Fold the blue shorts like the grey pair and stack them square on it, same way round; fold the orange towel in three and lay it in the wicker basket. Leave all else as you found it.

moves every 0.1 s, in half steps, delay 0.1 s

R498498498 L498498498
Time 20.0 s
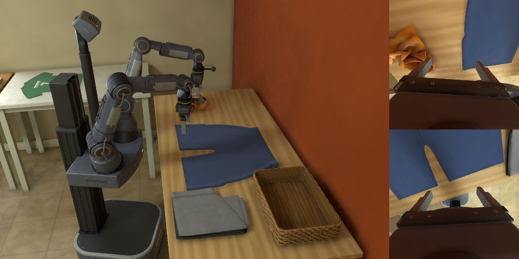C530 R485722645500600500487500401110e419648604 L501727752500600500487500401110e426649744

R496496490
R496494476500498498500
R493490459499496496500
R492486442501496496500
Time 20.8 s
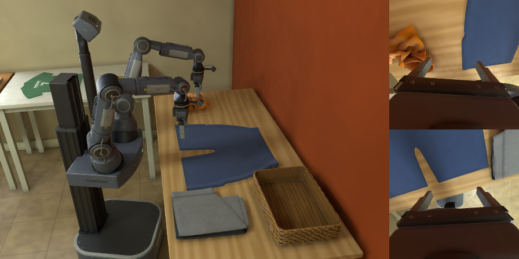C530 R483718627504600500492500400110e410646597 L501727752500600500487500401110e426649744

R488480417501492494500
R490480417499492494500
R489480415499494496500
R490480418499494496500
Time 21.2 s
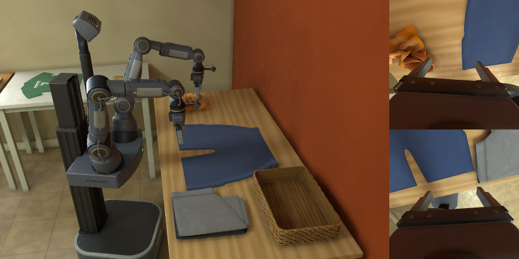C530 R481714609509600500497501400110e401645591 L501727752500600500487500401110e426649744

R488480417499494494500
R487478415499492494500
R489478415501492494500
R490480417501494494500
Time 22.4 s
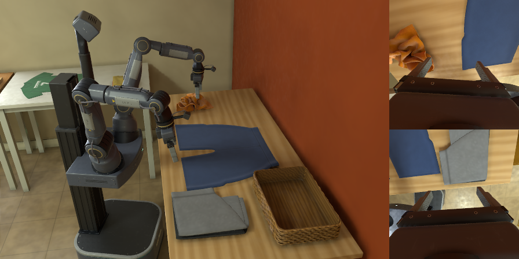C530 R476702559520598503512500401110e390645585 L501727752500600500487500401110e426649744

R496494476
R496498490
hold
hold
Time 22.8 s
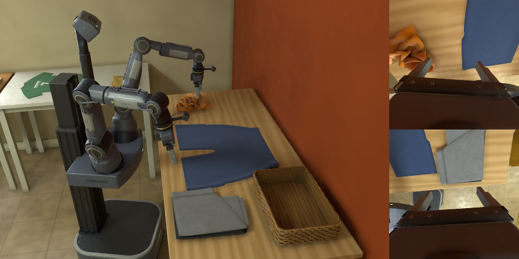C530 R475701554520598503513500401110e391646585 L501727752500600500487500401110e426649744

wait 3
R496498501
hold
hold
R498498500
hold
R498496500 L498498500
R498490500e500490500 L498490500e500492500
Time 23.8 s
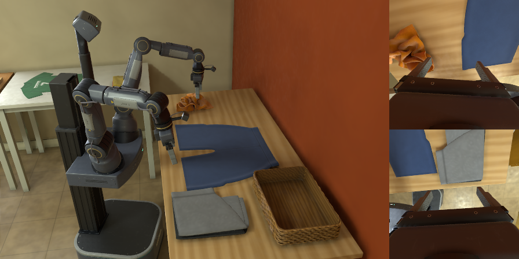C530 R475701555520598503512500401110e391646585 L501727752500600500487500401110e426649744

R498476500e500476500 L498476500e500476500
R498460500e500462500 L498460500e500462500
R498448500e502458500 L498448500e500456500
R498446500e502456500 L498446500e500456500
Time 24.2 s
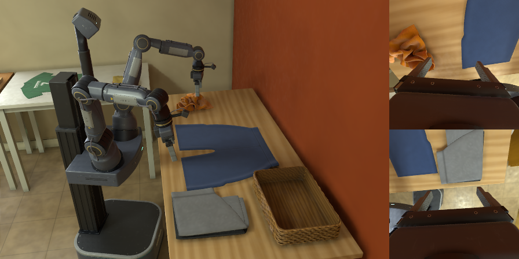C530 R475696555520598503512500401110e391641585 L501722752500600500487500401110e426645744

R498450500e502456500 L498448500e500456500
R498456500e502456500 L498456500e502458500
R498456500e500456500 L498456500e502456500
R498454500e500456500 L498454500e502456500
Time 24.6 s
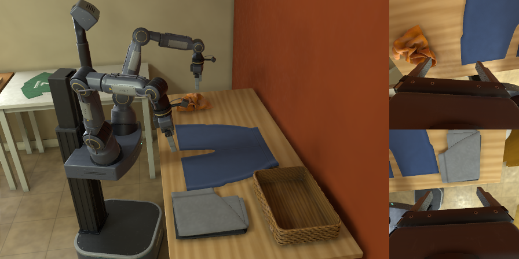C530 R475686555520598503512500401110e391632585 L501712752500600500487500401110e425636744

R498456500e500456500 L498454500e502456500
R498458500e500458500 L498458500e502458500
R498462500e500458500 L498464500e502458500
R498472500e500462500 L498472500e504464499
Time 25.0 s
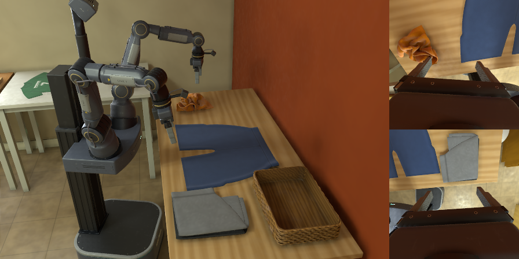C530 R475677555521598503512500401110e391623585 L501703752500600500487500401110e425627744

hold
hold
hold
hold
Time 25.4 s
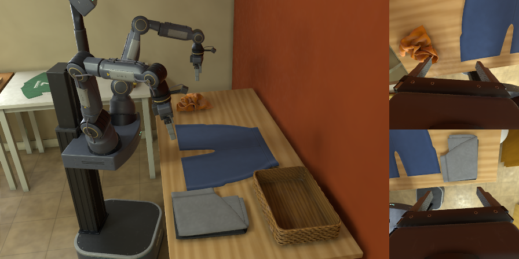C530 R475674555520598503512500401110e391618585 L501700752500600500487500401110e426622744

hold
R508506509500502498460 L494502489500502500460
R519516517499506496460 L490508477500504500460
R533526527499510494460 L485514462500506500460
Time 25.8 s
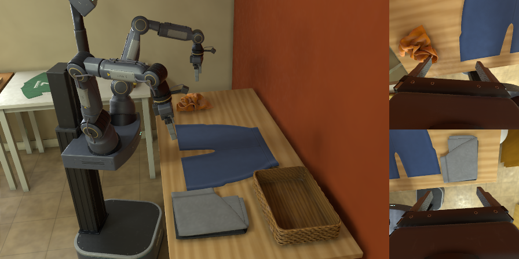C530 R476674556521598502511500401109e391618585 L501700750500600500486500401110e426622744

R542534533499514494460 L481518450500508500500
R551542540499516492460 L478522441500512498460
R558546545499518492473 L475524435500512498460
R561548548498518490500 L472526434500512500473
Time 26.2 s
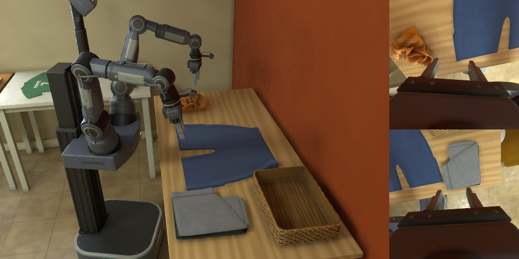C530 R486682563526597499501499400051e395619585 L497704740500600500479500402065e423621743

R561546548498520490500 L474526433500512500500
R559546547498520490500 L476526433500512500500
R559548549498518490500 L474524433500512500500
R558546545499518492500 L475524435500512500500
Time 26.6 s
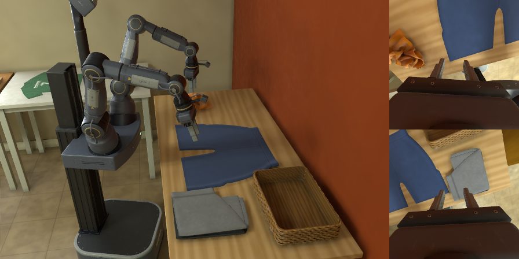C530 R499693573531595494487498401046e404620586 L492710725500600501471501404045e422620741

R559546547499518492500 L475526435498512500500
R561546546498520490500 L474528433498512500500
R559546547496520490500 L474526433500512500500
R559546547496518490500 L474526431500512500500
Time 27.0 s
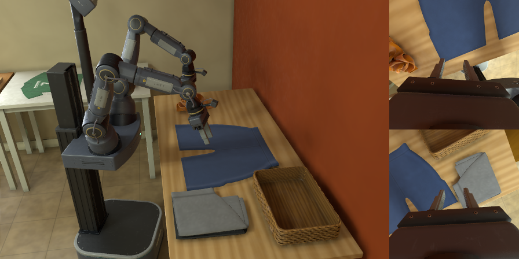C530 R512703582535593488473498404046e415622590 L488716712500600500462500407045e424620739

R559546547498518490500 L474526433500512500500
R561546546498518490500 L474526433500512500500
R561548546498520490500 L474526433500512500500
R558546545498520490500 L475524435498512500500
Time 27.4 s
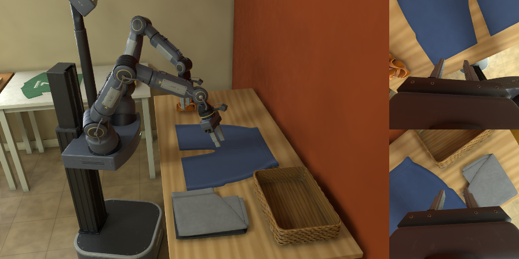C530 R525713592539590481460498408046e429627598 L483722698500600501455501411045e428620735

R556546545498518490500 L475524435498512500500
R551540540499516492500 L478522441500512500500
R542534533499514494500 L481520450500510500500
R533526527499510494500 L485514460500508498500
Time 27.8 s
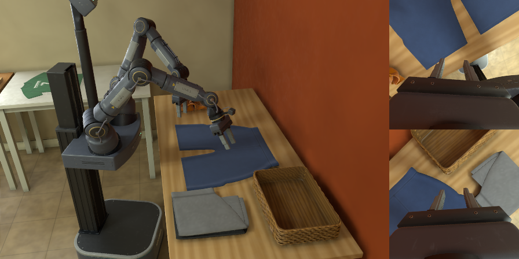C530 R537723601541588475449500414046e441635609 L478727685500600501447501415045e433621729

R521516519499506496500 L487510474
R510506510499504496500 L491504485500502500500
hold
R498500500500500500500
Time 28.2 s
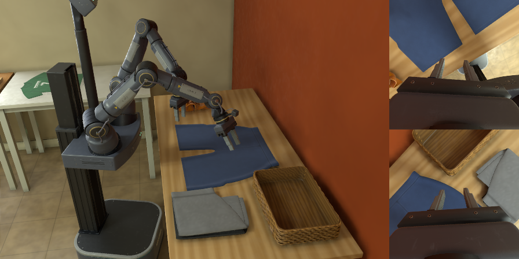C530 R541726604542586473445501417046e446640615 L476729680500600501445501417045e435621726

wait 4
L498498500
hold
hold
L496498501 B501500503
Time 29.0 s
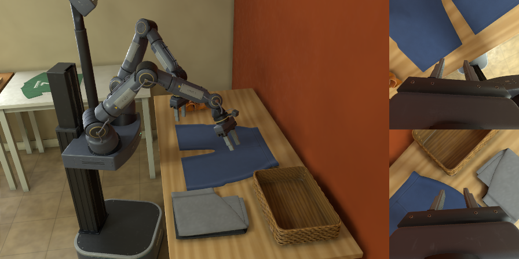C530 R541726604542587473445500417046e447640615 L476729680500600500445501417045e435622726

B502498511
L498498500 B504496523
B507495536
B509494548
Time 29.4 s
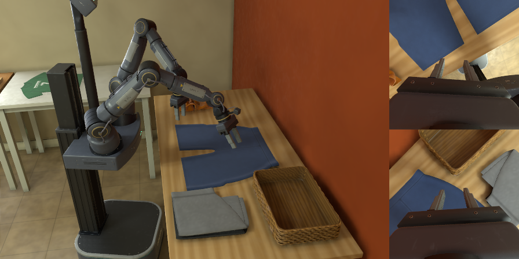C530 R545726610543587475449500414046e449640616 L477729683500600501448501414045e434621727

B511492557
B512491567
B514490572
B515490577
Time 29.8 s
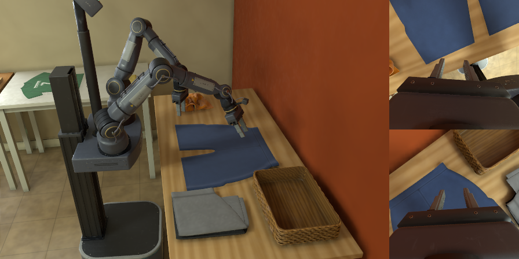C530 R557726637547587482464500407046e460640625 L477729697500600501464501407045e428621732

B516489581
B515489579
B515489578
B514490574
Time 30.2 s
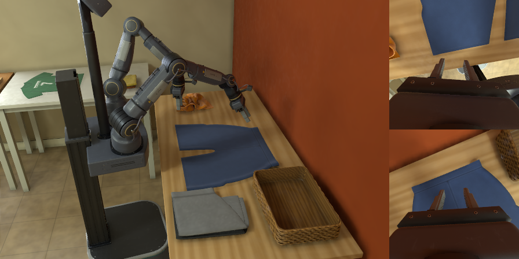C530 R565726674549587494487500401046e474640640 L474729714500600500486500401045e418621737

B513491570
B511492560
B510493551
B508494540
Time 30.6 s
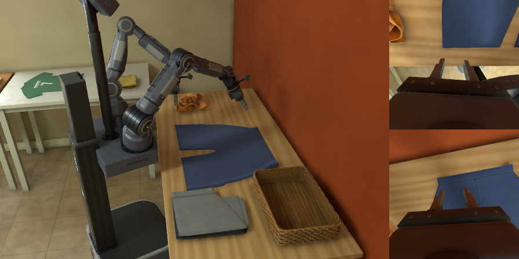C530 R565726706550587503506500400046e482640656 L468729728500600500506500400045e408621740

B505496529
B502498515
hold
hold
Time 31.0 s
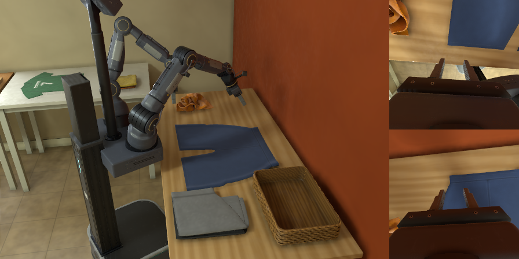C530 R564726718550587507513500401046e485640664 L465729733500600500513500401045e404621740

hold
hold
hold
hold
R506508499 L500508500
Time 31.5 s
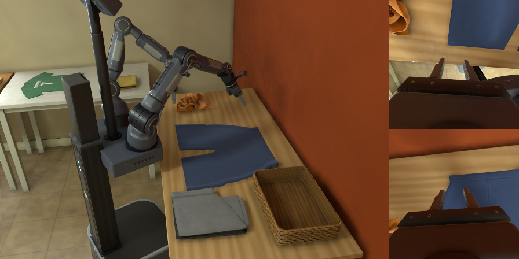C530 R564726717550587507513500401046e485640664 L465729732500600501513501401045e404621740

R514518500 L502520500
R522530500 L506532501
R529538501 L508542501
R533548501 L508550501
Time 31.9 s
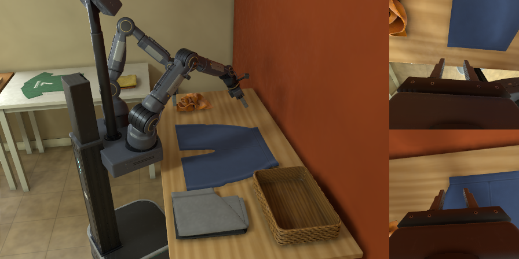C530 R567731718549587507513500401046e487643665 L466734733500600501513501401045e407623741

R535554500 L506556501
R535556502 L507556503
R531556503 L506556501
R529558501 L506558501
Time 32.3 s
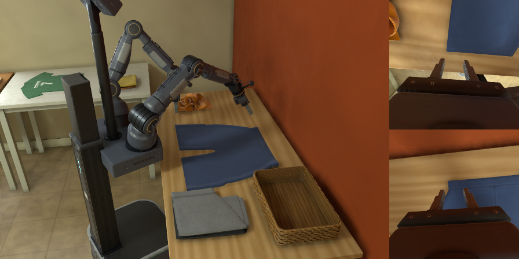C530 R575743718549587507513500401046e494652668 L468746733500600500513501401045e416627742

R527558502 L506558501
R524560500 L506558501
R522558500 L504556501
R520560501 L502556500
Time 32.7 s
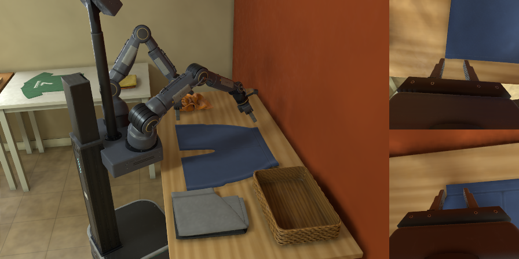C530 R581755719549587507513500401046e499663671 L469758734500600500513500401045e426633743

R518558501 L502554500
R513554502 L502550498
R508546501 L502542500
R506536499 L500532500
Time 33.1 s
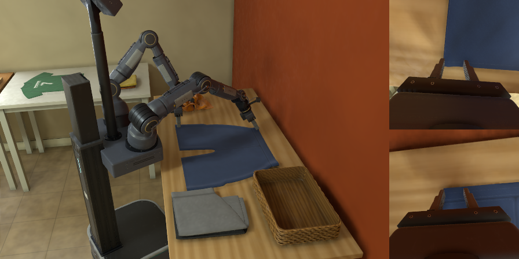C530 R584768719549587507513500401046e502675672 L470769734500600501513501401045e435640742

R504524499 L500522500
R500512500 L498512498
hold
hold
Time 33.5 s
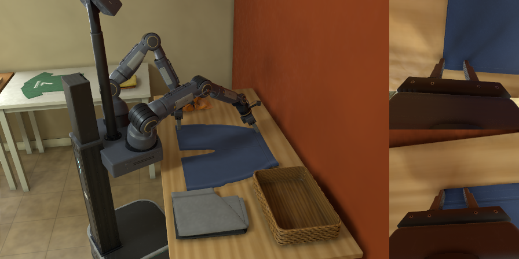C530 R585772719550586507513500401046e503680673 L470773734500600500513500401045e438643742

L498506498500500500500
hold
R498504498500500500490 L498504498500500500491
R497504496500500500490 L497504496500500500490
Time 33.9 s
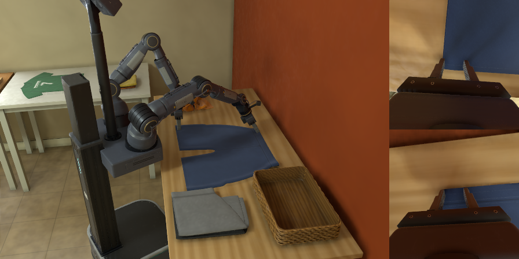C530 R585772719550586507513500401046e503681673 L470773734500600500513500401045e438643743

R499504494500500500490 L499504494500500502490
R499504492 L499504492
R498504490 L499504492502500500490
R499502492500500502490 L499504492502500500490
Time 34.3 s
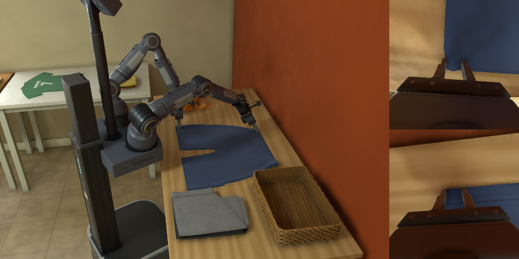C530 R585772718550586506513500401036e503680673 L470773733500600500513500401035e438644743

R498502490500500502490 L499504492500500500490
R499504492500500500490 L499504492500500500490
R498502490500500500490 L497504492500500500490
R499502492500500500493 L497504492500500502490
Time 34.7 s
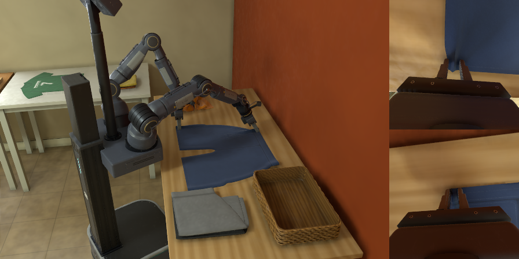C530 R586772717550586507513500401017e504679672 L471773732501600500513500401019e438643741

R498504490500500500492 L497504492500500502491
R499502492 L497504492
R498502490498500500495 L497504492
R500502490 L496504490
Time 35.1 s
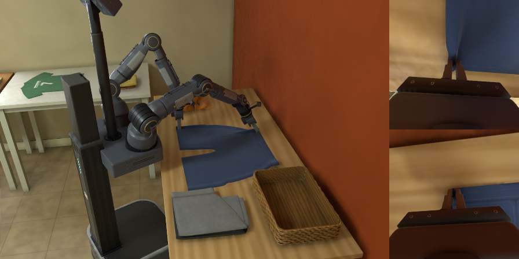C530 R586772716550586507513501401005e504678672 L471773731500600500513500401008e439643741

R500502490 L496504490
hold
L495504495
hold
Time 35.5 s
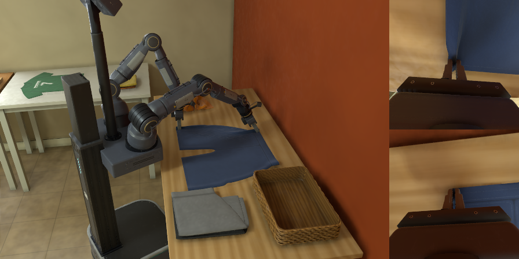C530 R586772715550586507513500401005e504678671 L471773730500600500513500401008e439643740

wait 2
R499496492 L497492492
R498490490500502500500 L498480488500502500500
R500480488502504500500 L501462482500504500500
R500472488 L502448477500504500500
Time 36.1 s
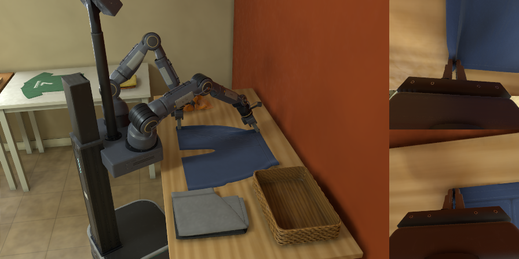C530 R586771714550587506512500401005e504677671 L471770728500600500512500401007e438642739

R502466486502504500500 L503442471500506500500
R501466484502504502500 L504440467500506500495
R501466482502506502500 L505440461500506500500
R501468480504506499500 L507440458500506500500
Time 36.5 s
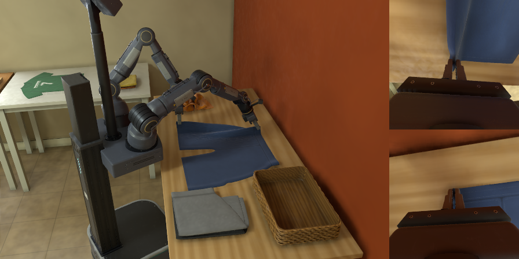C530 R586764711549587506509502400005e504671669 L472759722500600500508500400007e432635737

R502468477504506499500 L506440454500506500500
R502470475504506499500 L506444454500506500500
R502472473502506502500 L506448452500506502500
R501474471502506502500 L508448450500506500500
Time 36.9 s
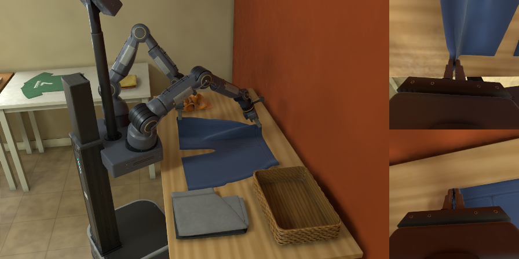C530 R587758706550586507505505400005e503665665 L474746713500600500504500400004e427629733

R504476473502506500500 L508454450500506500500
R502482475502504500500 L505464457500506500500
R501484482502502500500 L502474467
R500490486502502500500 L502482475
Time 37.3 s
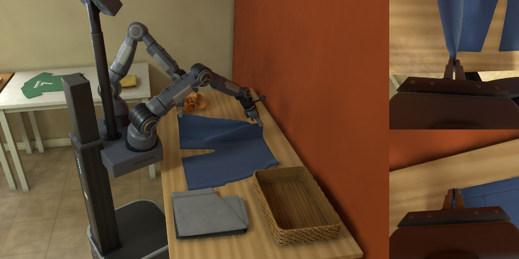C530 R588754701550587506502506400005e503661662 L476738703500600500500500400004e424626729

L500490488500502500500
R500496498500502500500 L499496496
hold
R498498500
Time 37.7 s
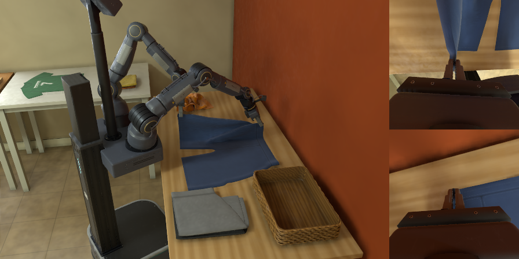C530 R588753700550587506501507400005e503659661 L476736701500600500499500400004e424626727

hold
hold
L496500501
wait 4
B499498501
B496493504
B492484508
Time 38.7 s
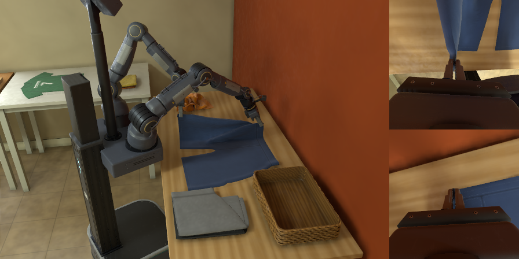C530 R588753700549587506501507400005e503659661 L476736701500600500499500400004e424626727

B487475511
L499498496 B483466515
B479460519
B476453522
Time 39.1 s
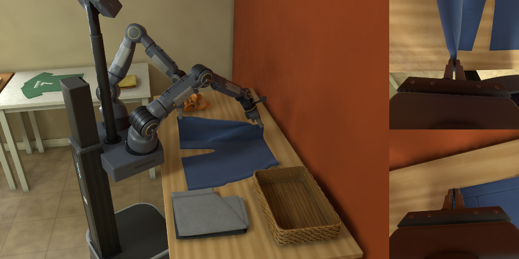C530 R588753695549587508504507400005e504659653 L476736693500600500502500400004e422625717

B474448524
B472443526
B470440528
B468437530
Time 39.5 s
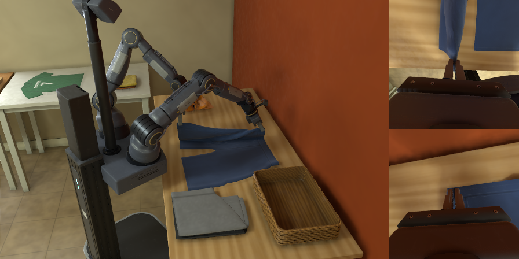C530 R587753685549587511511507401005e507659637 L476736674500600500509500400004e421626695

B467435531
B468436530
B469436529
B471440528
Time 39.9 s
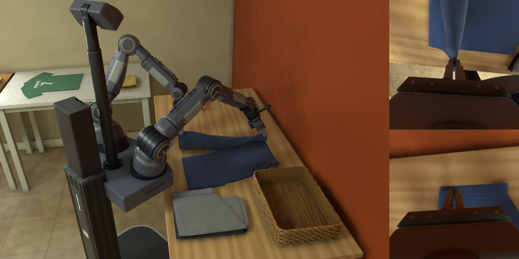C530 R588753672547587515519507402005e512659617 L478736652500600500518500402004e422626668

B472444526
B473447525
B476453521
B480462518
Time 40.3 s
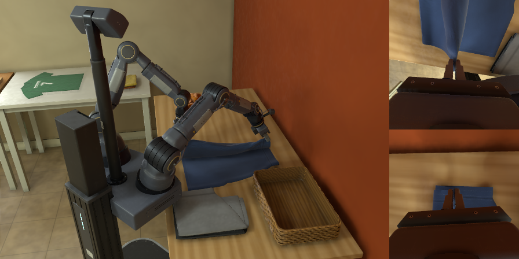C530 R590753660546587519527507404005e519659600 L482736631500600500525500403004e425626643

B484469515
B489478511
B492485507
hold
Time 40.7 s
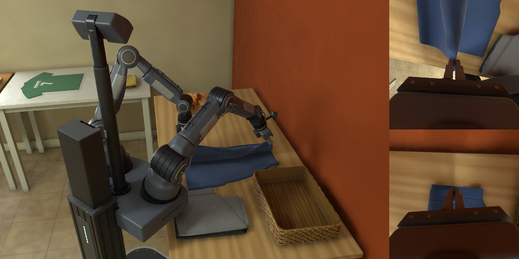C530 R592753653545587521531507405005e523659590 L485736620500600500529501404004e427626629

hold
hold
hold
hold
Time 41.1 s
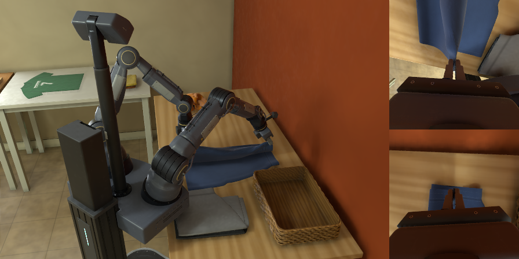C530 R592753653545587521531507405005e523659589 L485736619500600500530500405004e427626627

L498498498
hold
hold
hold
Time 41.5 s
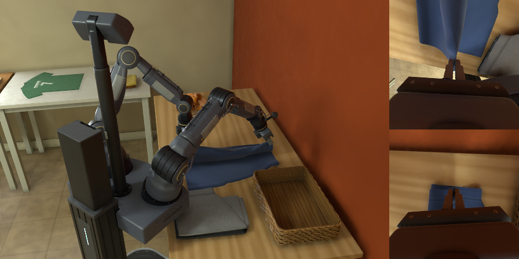C530 R592753653545587521531507405005e523659589 L485736619500600500530500405004e427626627

R499502496502500500500 L499506492502500502500
R500506490506502501500 L501514484505502503500
R501512484511502502500 L504522475507504505500
R503516479513502502500 L503530469509504505500
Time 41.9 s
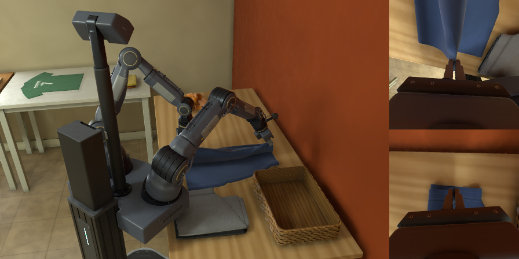C530 R592754651545586523530510405005e524659588 L486738617498600502529503404004e429626626

R504518477513502502500 L504536465509506507500
R504518477515504504500 L504540465512506508500
R505518479517504503500 L504542467512506508500
R503520481517504503500 L502542467512506508500
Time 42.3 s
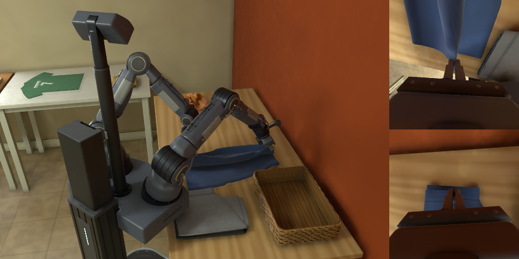C530 R593758647544585531528520406005e527658585 L487746610493599510525512404004e439629620

R503518483517502503500 L503540469512506508500
R502518487517502503500 L504542473512508508500
R502518489517500503500 L504542475512510510500
R502516489515500506500 L502542477510510510500
